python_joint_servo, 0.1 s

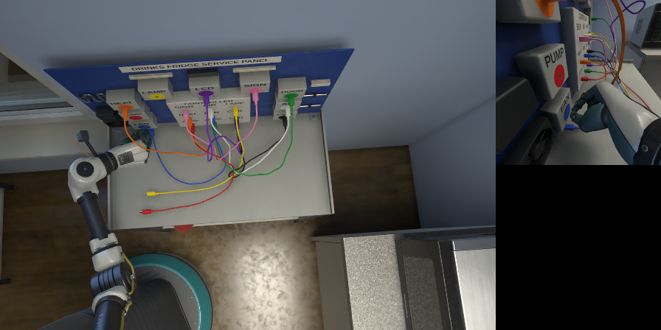R joints 24 1 65 -59 -78 133, 551 -395 89, 55 -38 -74, -41 -90 16, 0, tips 20 41 123, 21 52 124, 7 45 64, -10 43 57, -22 41 52. Torso joints 440. Base. Camera 141 -557 1270, 16 -7 -98, -41 -91 0
arm.servo_j([0.416, 0.018, 1.134, -1.032, -1.355, 2.328])
arm.gripper.move(0.000)
arm.move_thumb(0.020, 0.041, 0.123)
arm.move_index(0.021, 0.052, 0.124)
arm.move_middle(0.007, 0.045, 0.064)
arm.move_ring(-0.010, 0.043, 0.057)
arm.move_little(-0.022, 0.041, 0.052)
torso.move(0.440)
base.move(0.000, 0.000, 0.000)

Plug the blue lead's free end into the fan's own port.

arm.servo_j([0.415, 0.017, 1.135, -1.032, -1.355, 2.327])
arm.move_thumb(0.015, 0.041, 0.125)
arm.move_index(0.016, 0.053, 0.125)
arm.move_middle(0.006, 0.044, 0.075)
arm.move_ring(-0.010, 0.040, 0.066)
arm.move_little(-0.021, 0.039, 0.060)
